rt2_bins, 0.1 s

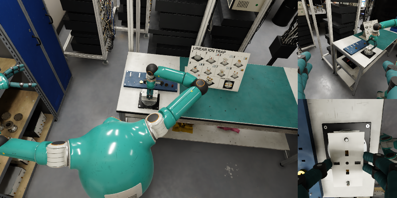R 376 -333 109, -1 0 -100, -93 38 1, 53, tips 0 -35 145, 12 34 147, -12 34 147. L 419 318 450, 35 -87 -34, -92 -38 2, 126, tips 0 75 145, 12 -74 147, -12 -74 147. Base. Camera -393 -2 1272, 51 -22 -83, -32 -95 5

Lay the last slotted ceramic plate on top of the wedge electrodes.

0 128 127 128 128 128 128 178 128 128 128 128 128 128 128 128 128 128 128 128 128 128 128 0 128 128 128 128 128 128 128 128 128 128 128 128
